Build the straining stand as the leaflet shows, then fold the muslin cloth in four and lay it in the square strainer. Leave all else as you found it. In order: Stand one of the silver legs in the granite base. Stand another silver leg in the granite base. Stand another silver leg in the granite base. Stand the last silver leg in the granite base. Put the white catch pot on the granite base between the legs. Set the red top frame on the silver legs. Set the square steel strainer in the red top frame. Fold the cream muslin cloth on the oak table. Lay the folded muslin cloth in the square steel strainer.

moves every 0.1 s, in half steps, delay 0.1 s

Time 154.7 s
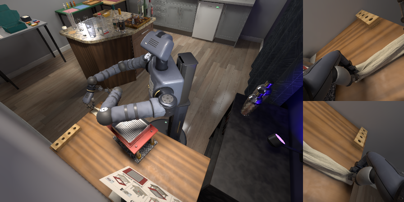C549 R377722423505600495448498414000t515537626i522550625m504549626r488547621l473549610e434683509 L420722400496600501554501584000t515464625i520450625m504451625r487453622l472410609e443648347

R477438459 L473440455e519454454
R477438459 L475440456
R474440459 L475440456
R475450456 L473448455
R472464453 L471458452
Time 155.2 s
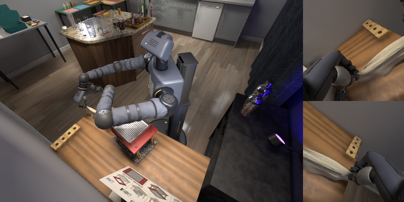C549 R370706412505600495448499414000t515537626i522550625m504549626r488547621l473549610e427675497 L413706388496600501554501584000t515464625i520450625m504451625r487453622l472410609e448636335

R469480450 L470476447
R468492449 L470490447
R471498449 L470498447e519494469
R472500453 L469500450e517494473
R478498464 L476500461
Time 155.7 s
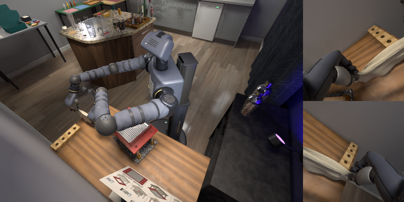C549 R363701399505600496448499414000t515537626i522550625m504549626r488547621l473549610e423669481 L405701375496600501554501584000t515464625i520450625m504451625r487453622l472410609e454633325

R485500476 L486500473
R493500488
hold
hold
L500500500
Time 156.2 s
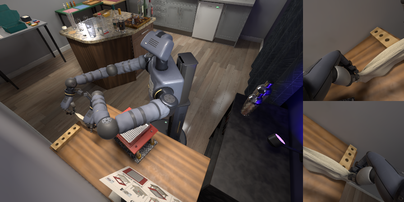C549 R359701393505600495448499414000t515537626i522550625m504549626r488547621l473549610e422667473 L401701368496600501554501584000t515464625i520450625m504451625r487453622l472410609e456633322

hold
hold
hold
hold
hold
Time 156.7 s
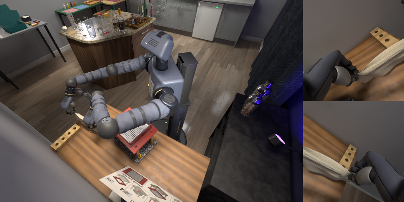C549 R359701393505600495448498414000t515537626i522550625m504549626r488547621l473549610e422667473 L401701368496600501554501584000t515464625i520450625m504451625r487453622l472410609e456633322

hold
R506514511 L506514511
R512530521 L513530523
R518534534 L521534535
R523530543 L524528542
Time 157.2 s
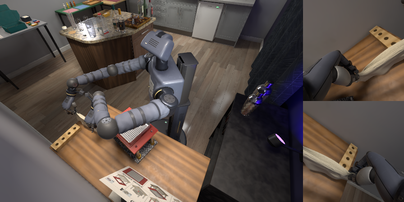C549 R360704395505600496448499414000t515537626i522550625m504549626r488547621l473549610e423669476 L402704370496600501554501584000t515464625i520450625m504451625r487453622l472410609e454634323

R529524548 L529524548
R532520551 L532520551
R532518551e516516567 L533520553e479508538
R532520551 L532520551
R529524551 L531524550
